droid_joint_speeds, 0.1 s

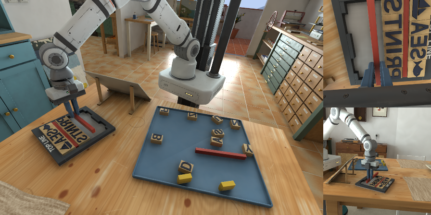R joints 14 46 83 3 51 -104, 665 -148 56, 0 4 -100, 100 -4 0, 11. Torso joints 422. Base. Camera 865 386 460, -68 -43 -59, -58 81 8

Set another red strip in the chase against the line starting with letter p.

[0.00, 0.07, 0.04, 0.01, -0.11, -0.01, 0.94, -0.001, 0.000, 0.000, 0.00]
